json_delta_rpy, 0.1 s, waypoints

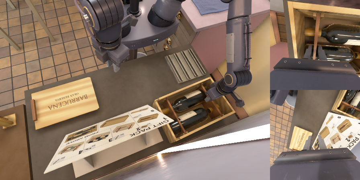R 422 -249 1155, 0 0 -100, 88 48 0, 22. L 600 185 892, 1 0 -100, 7 -100 0, 22. Base. Camera 721 -296 1625, -36 17 -92, 34 94 4

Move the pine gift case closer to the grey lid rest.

{"right": {"position": {"x": 0.0, "y": 0.1, "z": 0.0}}, "left": {"position": {"x": 0.9, "y": 1.3, "z": 34.9}, "rotation": {"roll": 0.0, "pitch": -0.6, "yaw": 0.0}, "grip": 0.33}, "base": {"forward": -0.3, "left": 0.1, "turn_left": 0.0}}
